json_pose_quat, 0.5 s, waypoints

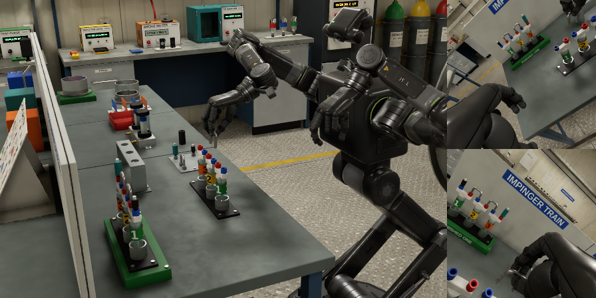R 538 11 228, 40 -1 -91, 91 0 40, 4, tips 15 35 124, 24 52 126, 6 54 125, -10 41 61, -21 40 55. L 308 276 256, 0 0 -100, -100 0 0, 56, tips 15 -11 125, 24 -82 125, 7 -82 125, -10 -40 66, -21 -39 60. Base. Camera 1013 1321 706, -34 -87 -36, -93 37 -3
{"right": {"position": [0.538, 0.011, 0.228], "rotation": [0.149, 0.692, 0.692, 0.142], "gripper": 0.004, "thumb": [0.015, 0.035, 0.124], "index": [0.024, 0.052, 0.126], "middle": [0.006, 0.054, 0.125], "ring": [-0.010, 0.041, 0.061], "little": [-0.021, 0.040, 0.055]}, "left": {"position": [0.308, 0.276, 0.256], "rotation": [0.000, -0.707, 0.707, 0.002], "gripper": 0.056, "thumb": [0.015, -0.011, 0.125], "index": [0.024, -0.082, 0.125], "middle": [0.007, -0.082, 0.125], "ring": [-0.010, -0.040, 0.066], "little": [-0.021, -0.039, 0.060]}, "base": [0.000, 0.000, 0.000]}

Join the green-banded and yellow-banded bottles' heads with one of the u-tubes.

{"right": {"position": [0.544, 0.039, 0.217], "rotation": [0.150, 0.691, 0.692, 0.146], "gripper": 0.000, "thumb": [0.017, 0.039, 0.124], "index": [0.023, 0.048, 0.125], "middle": [0.006, 0.053, 0.125]}, "left": {"position": [0.309, 0.275, 0.256], "index": [0.024, -0.083, 0.125], "ring": [-0.010, -0.040, 0.065]}}
